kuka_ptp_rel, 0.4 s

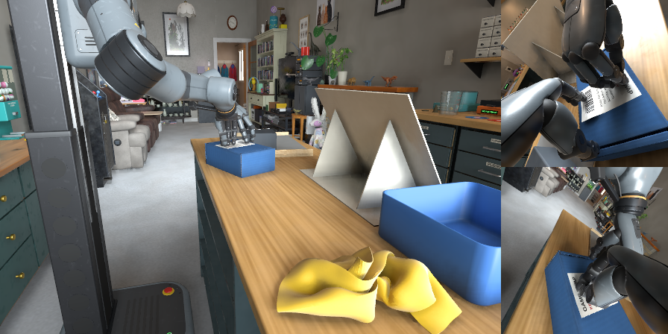R joints 13 56 -56 131 46 -38 -9, 372 -28 891, 6 18 -98, 28 94 19, 0, tips 15 47 121, 24 51 125, 6 50 124, -13 52 121. L joints 18 49 -60 126 16 -56 22, 431 48 893, 13 9 -99, -61 79 0, 78, tips 14 -8 123, 28 -100 126, 6 -105 125, -13 -40 66. Torso joints 747. Base. Camera 194 -1040 1096, 25 93 -27, 97 -26 -1

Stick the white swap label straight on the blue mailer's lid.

R: PTP_REL {A1 0.03, A2 0.03, A3 0.01, A4 -0.04, A5 0.10, A6 0.05, A7 -0.05}
L: PTP_REL {A1 0.05, A2 -0.06, A3 -0.02, A4 -0.06, A5 0.03, A6 -0.03, A7 -0.01}
L: GRIP(69.2)
L: SET_thumb({thumb_x 2.2, thumb_y -11.8, thumb_z 1.3})
L: SET_index({index_x 1.3, index_y -11.7, index_z -2.7})
